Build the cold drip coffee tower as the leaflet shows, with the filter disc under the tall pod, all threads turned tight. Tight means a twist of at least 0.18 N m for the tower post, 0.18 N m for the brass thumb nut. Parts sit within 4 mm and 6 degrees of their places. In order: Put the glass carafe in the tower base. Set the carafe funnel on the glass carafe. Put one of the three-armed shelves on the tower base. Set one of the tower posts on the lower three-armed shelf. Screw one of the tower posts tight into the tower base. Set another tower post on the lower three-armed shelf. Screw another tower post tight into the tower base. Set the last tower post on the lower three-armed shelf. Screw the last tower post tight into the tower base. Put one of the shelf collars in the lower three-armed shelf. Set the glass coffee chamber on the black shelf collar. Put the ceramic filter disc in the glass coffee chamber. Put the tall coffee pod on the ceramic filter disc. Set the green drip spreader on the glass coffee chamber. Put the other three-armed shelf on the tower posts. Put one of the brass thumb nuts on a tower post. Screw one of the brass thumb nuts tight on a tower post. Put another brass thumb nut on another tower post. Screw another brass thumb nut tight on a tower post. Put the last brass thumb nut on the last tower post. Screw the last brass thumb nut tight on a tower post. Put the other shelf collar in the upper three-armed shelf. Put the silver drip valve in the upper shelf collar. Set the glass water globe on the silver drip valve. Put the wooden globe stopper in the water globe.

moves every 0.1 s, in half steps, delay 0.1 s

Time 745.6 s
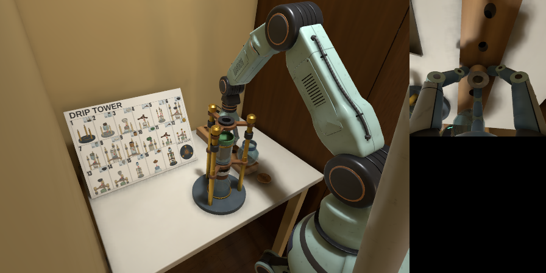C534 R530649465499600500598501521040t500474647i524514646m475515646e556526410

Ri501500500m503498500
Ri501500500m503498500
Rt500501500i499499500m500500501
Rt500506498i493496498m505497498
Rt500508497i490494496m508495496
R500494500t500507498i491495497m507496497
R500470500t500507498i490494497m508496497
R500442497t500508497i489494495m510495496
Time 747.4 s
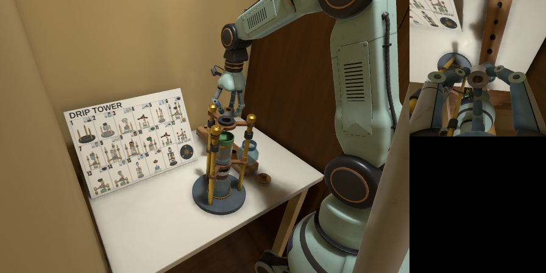C534 R527599442499600501598500518034t500475646i522513646m478512646e571501375

R490414421
R487416419
R485422415497498500500
R484430410497494500500
R484454410498494499500
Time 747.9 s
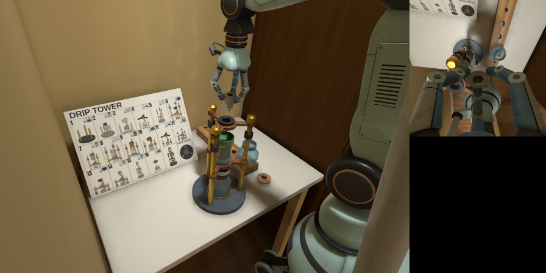C534 R524576420499600501598501518034t500475646i522513646m478512646e583496358

R485478418498494499500
R490504446
R494522474497498500500
R497520490
hold
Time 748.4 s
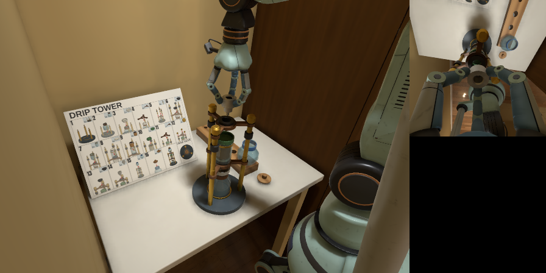C534 R521572402500600501598500522034t500475646i522513646m478512646e591495353

R500500500m514493494
hold
hold
hold
R500502500
R499504502
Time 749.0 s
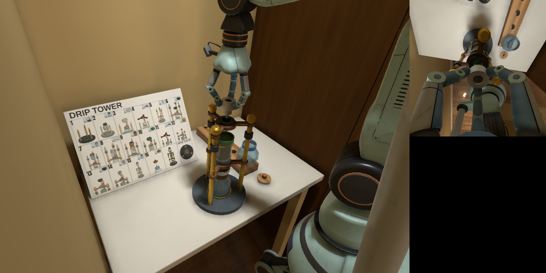C534 R521573402500600500597500522034t500475646i522513646m478512646e591495353

R499508502
R499510502
R500508500
R498508499
R498510499
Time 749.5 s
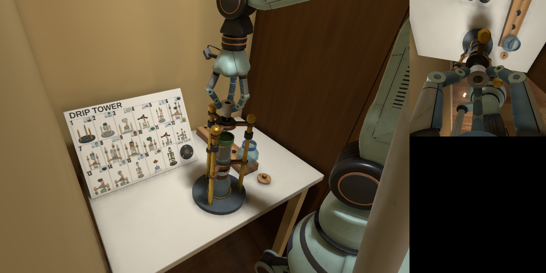C534 R521575402500600500597500522034t500475646i522513646m478512646e590495354

R500510500
R502510501i485489492
R500510500
R500510500
R500508500
